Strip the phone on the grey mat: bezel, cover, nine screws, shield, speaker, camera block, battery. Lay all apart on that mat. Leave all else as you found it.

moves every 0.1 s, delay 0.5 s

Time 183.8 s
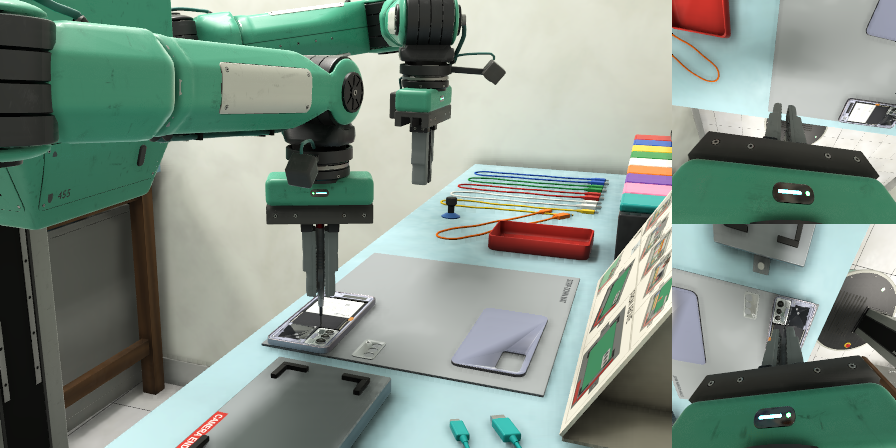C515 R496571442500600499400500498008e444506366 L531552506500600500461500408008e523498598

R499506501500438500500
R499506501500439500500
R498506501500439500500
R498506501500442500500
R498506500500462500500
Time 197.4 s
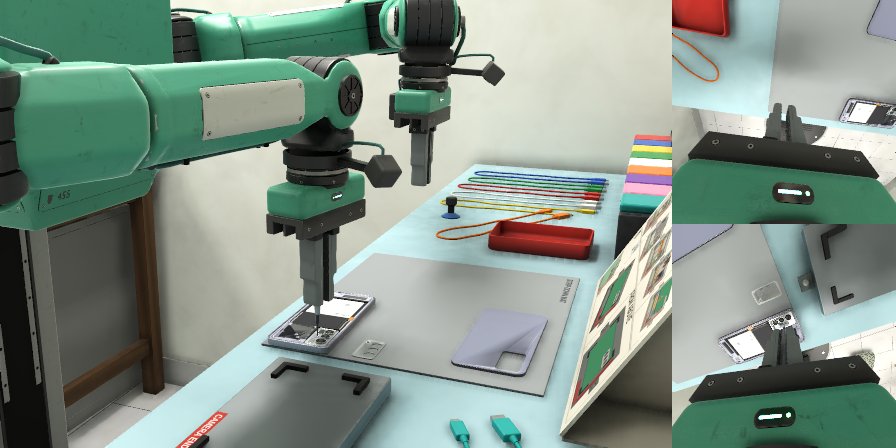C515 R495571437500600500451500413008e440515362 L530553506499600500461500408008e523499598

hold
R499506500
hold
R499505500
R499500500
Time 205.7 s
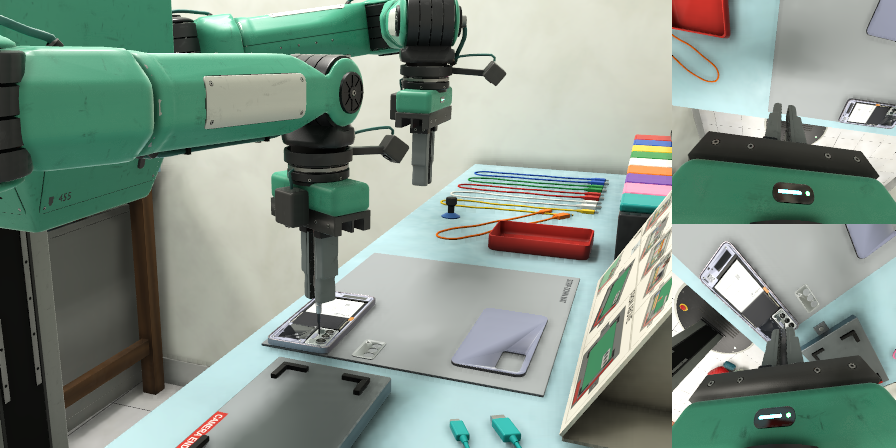C515 R496570437500600500560500420008e440511363 L531553506499600500461500408008e523499598

R498498499500560500500e500499500 Le500501499
R499498500500561500500
R498498500501561500500
R498498500501561500500
R498499500500560500500e501499501
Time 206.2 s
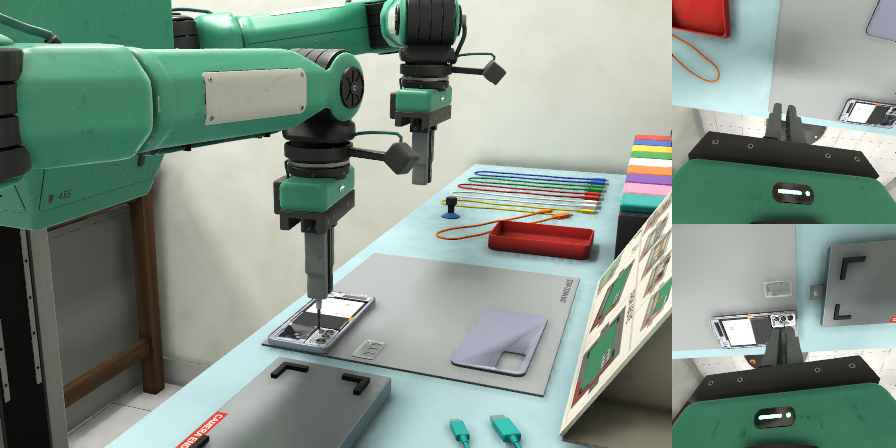C515 R496569437500600500462500408008e440511363 L531552506499600500461500408008e523498598

R498499500500560500500
R498499501500560500500
R498500501500561500500
R498500501500561500500e501500500
R498499501500561500500 Le501502499
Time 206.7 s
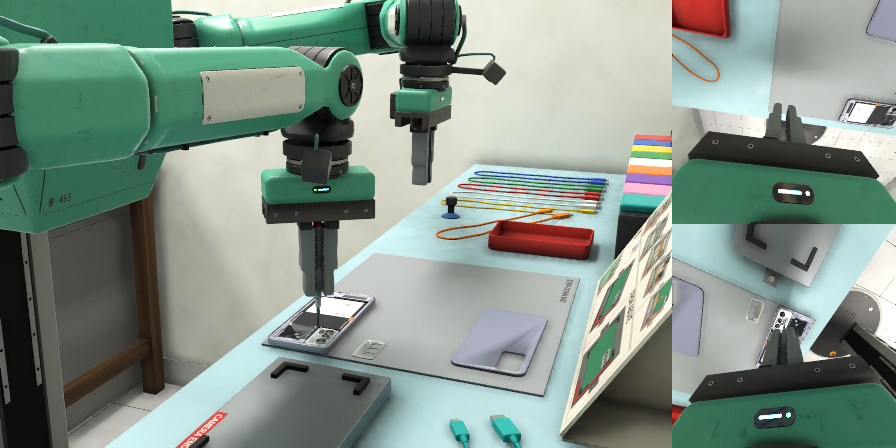C515 R495568436500600500400500491008e440511362 L531552506500600500461500408008e523498598

R498499501500560500500e502499502
R499500502500560500500
R500498502500561500500
R499500501500561500500
R499499501500561500500e502499502
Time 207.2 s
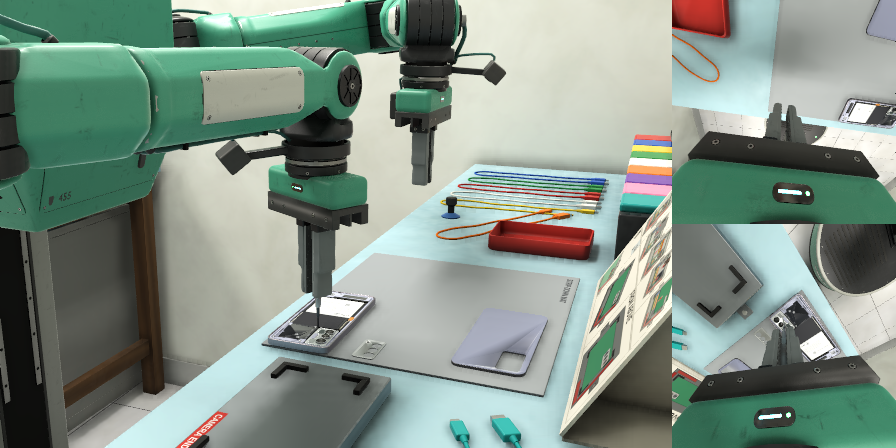C515 R495568437499600500437500578008e440511362 L531552506499600500461500408008e523498598

R500499501500561500500
R500499501500560500500
R500499500500560500500
R500499500500561500500e501500500
R500499500500557500500
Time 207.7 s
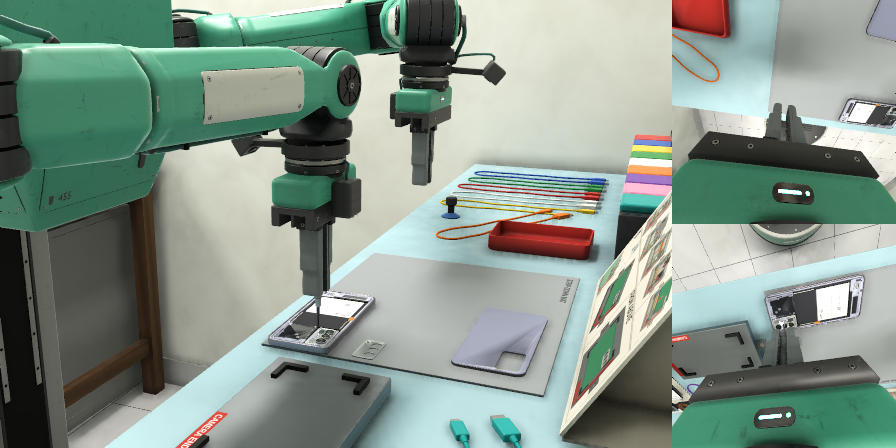C515 R495568437500600500549500587008e440511363 L531552506499600500461500408008e523498598

R500500500500536500500
R499501500500514500500
hold
hold
R499499500500500500500
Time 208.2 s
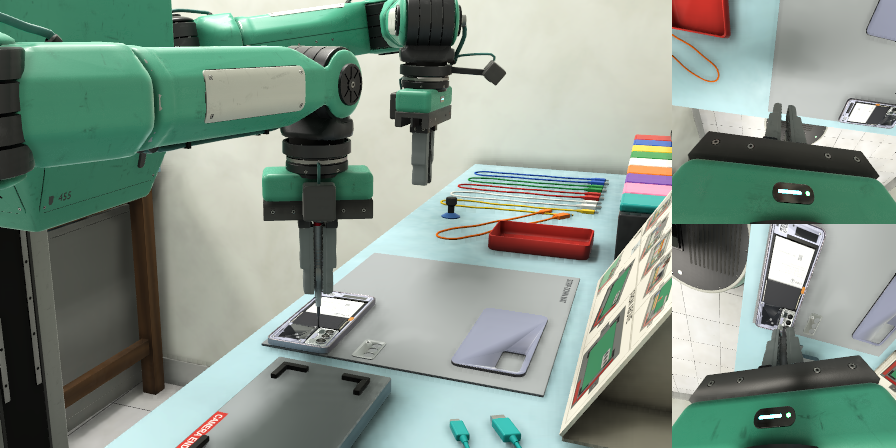C515 R495568437500600500600500497008e440511363 L531552506499600500461500408008e523498598

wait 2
R499502500
R499504500
R499505500
R499504500
R499505500
R498506500500497500500
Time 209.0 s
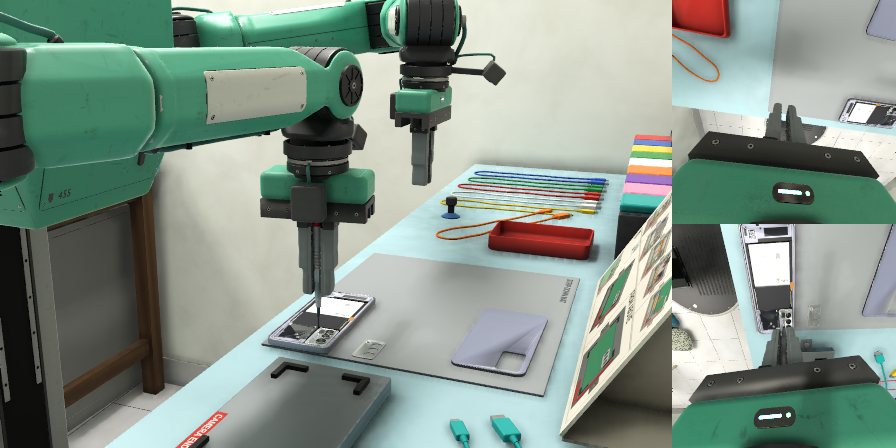C515 R495568437500600500597500476008e440511363 L531552506499600500461500408008e523498598

R498507500500476500500
R498507500500454500500e500500499
R498506499500442500500
R498506499500439500500
R498507499500438500500
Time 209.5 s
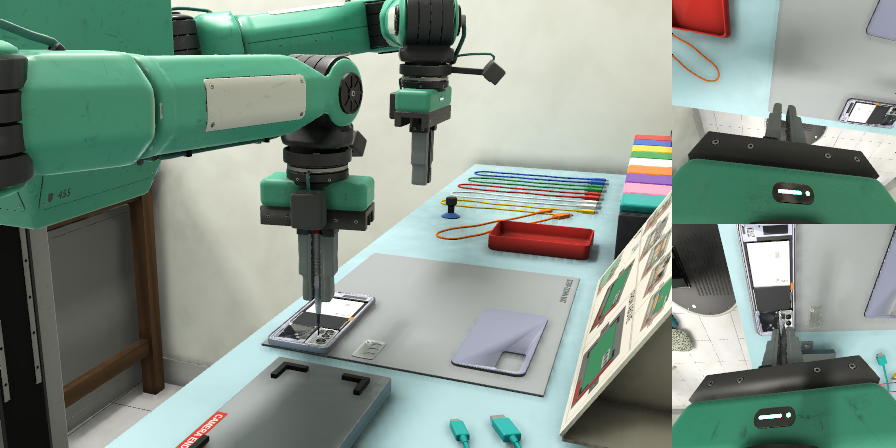C515 R495570437500600500597500476008e440512363 L531552506500600500461500408008e523498598

R498507499500438500500
R498506499500439500500e500502500
R498507499500439500500
R499507499500439500500
R499506499500438500500e500502499
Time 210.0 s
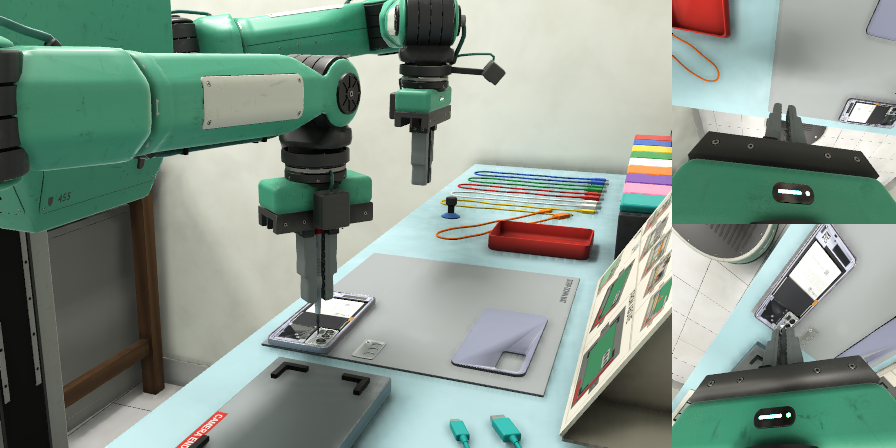C515 R495570437500600500582500558008e440511363 L531552506500600500461500408008e523499598

R499507499500438500500
R499507499500439499500
R499506499500439500500
R500507499500438500500e501502500
R500507500500438500500e500500500
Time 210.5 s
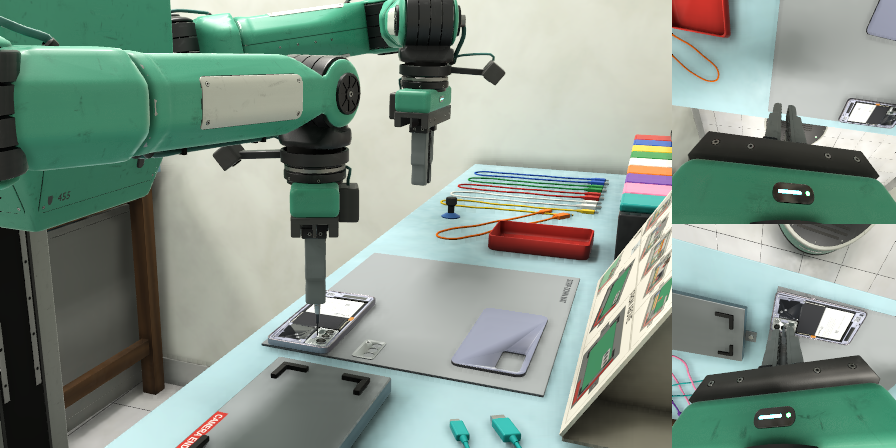C515 R495570437499600500487500599008e440511363 L530552506500600500461500408008e523499598

R500507500500439500500e502501502
R500507500500439500500e502503502
R500507500500438500500e502503502
R500507501500438500500
R499507501500439500500
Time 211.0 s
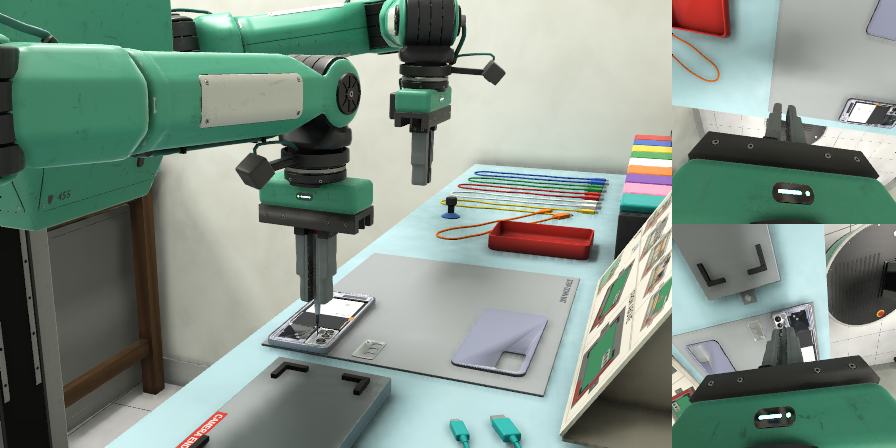C515 R495570436500600500406500534008e440510362 L531552506500600500461500408008e523498598

R499507501500439500500
R499507501500439500500
R499507501499438501500e503502502
R499507501499438501500e503500502
R498507501500439500500e501500501
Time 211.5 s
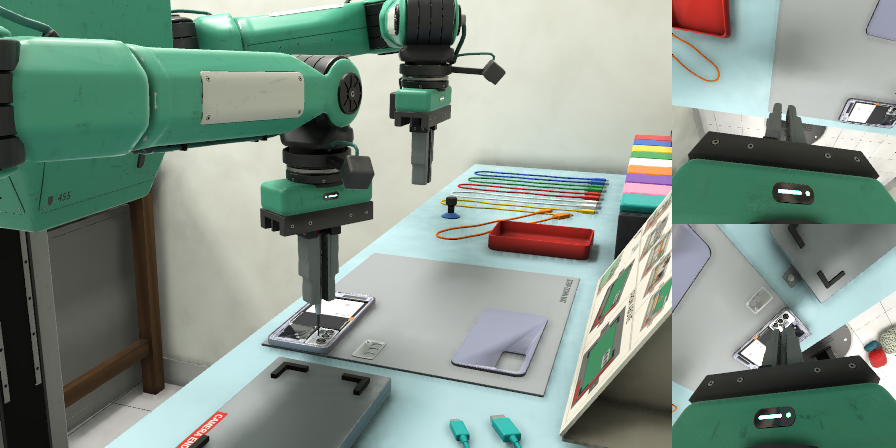C515 R495570436500600500426500433008e440509363 L531552506500600500461500408008e523498598

R498507501500443500500e501504501
R498507501500463500500
R498507500500485501500
hold
R498507500500499500500
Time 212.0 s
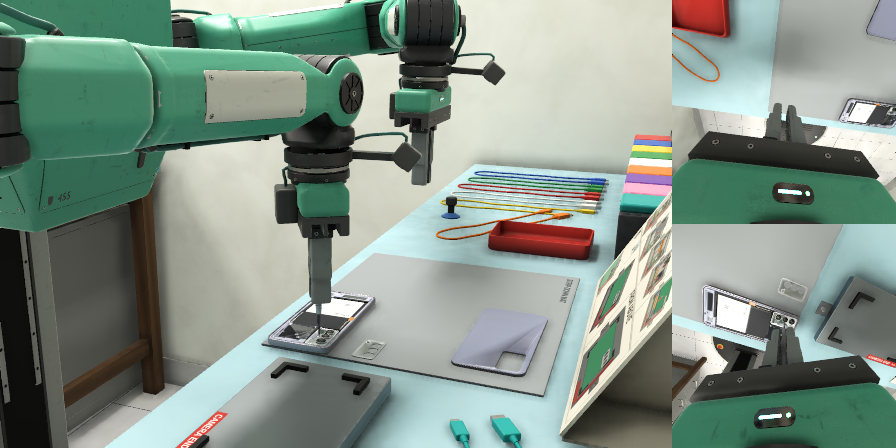C515 R496570437500600500525500403008e440509363 L531552506500600500461500408008e523499598

hold
hold
R499501500
R499496500501504501500
R499495500501524501500
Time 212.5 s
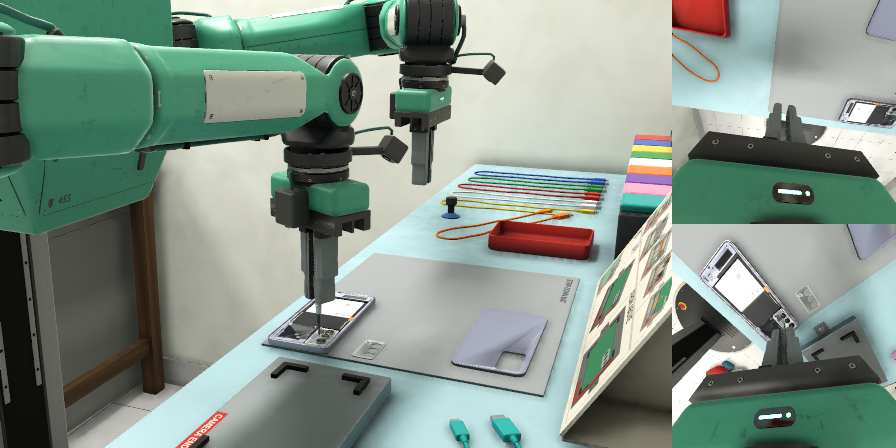C515 R496570437500600500563500423008e440509363 L531552506500600500461500408008e523499598

R499495500500546500500
R499497499500557500500
R499498499500559500500e501497501
R499499499500560500500
R499499499500560500500
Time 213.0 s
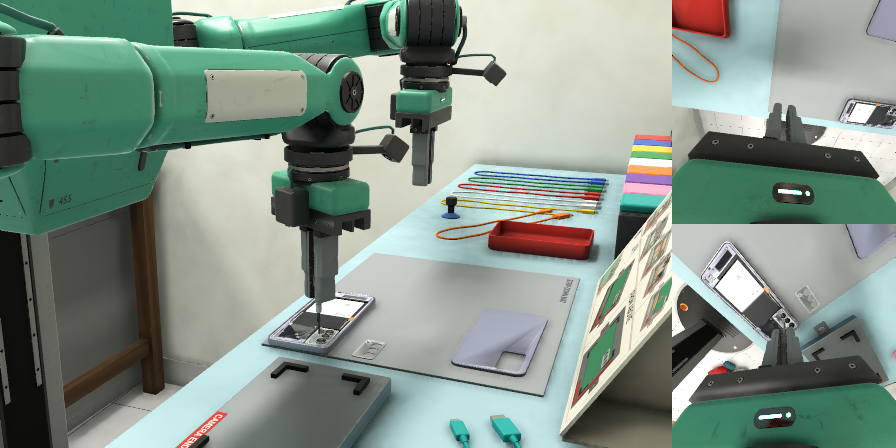C515 R496570437500600501559501420008e440509363 L531553506499600500461500408008e523499598

R498499499500560500500
R498498499500561500500e499499499
R498498500500561499500
R498498500500560499500
R498499500501560500500e500498501
